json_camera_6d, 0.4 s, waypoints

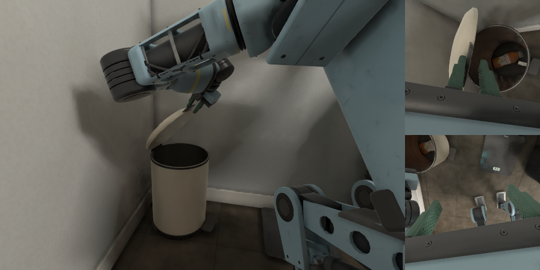R 229 -268 706, -5 94 33, 98 -2 20, 110. L -36 -106 821, -43 52 74, 70 71 -8, 22. Camera 729, 5 -94 -34
{"right": {"position": [0.229, -0.268, 0.706], "rotation": [-0.190, -0.338, 0.922, 0.981, -0.018, 0.195], "gripper": 0.110}, "left": {"position": [-0.036, -0.106, 0.821], "rotation": [0.564, -0.485, 0.668, 0.704, 0.705, -0.082], "gripper": 0.022}}

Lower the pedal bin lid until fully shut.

{"right": {"position": [0.229, -0.268, 0.706], "rotation": [-0.190, -0.338, 0.922, 0.981, -0.018, 0.196], "gripper": 0.110}, "left": {"position": [0.001, -0.032, 0.828], "rotation": [0.583, -0.470, 0.663, 0.667, 0.743, -0.060], "gripper": 0.067}}
